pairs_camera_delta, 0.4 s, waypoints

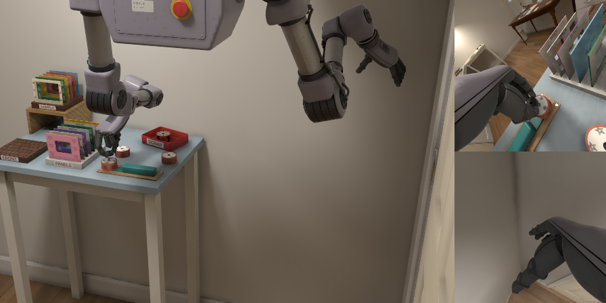R 460 -239 1735, -1 61 79, 98 17 -11, 96, tips 15 -12 123, 26 105 124, 5 106 125, -16 106 122, -40 102 103. L -386 -2 1862, -1 92 40, 70 -28 66, 19, tips 15 -29 124, 22 -62 125, 5 -63 125, -12 -43 55, -28 -40 51. Base. Camera 816, 1 -92 -40

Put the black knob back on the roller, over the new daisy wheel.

L: position x=-4 y=+6 z=+3 grip=-15 thumb thumb_x=+1 thumb_y=-11 thumb_z=-3 index index_x=+0 index_y=+5 index_z=-1 middle middle_x=+0 middle_y=+7 middle_z=-3 ring ring_x=+0 ring_y=+0 ring_z=+0 little little_x=+0 little_y=+1 little_z=+1 | base forward=+0 left=+0 turn_left=+0.0
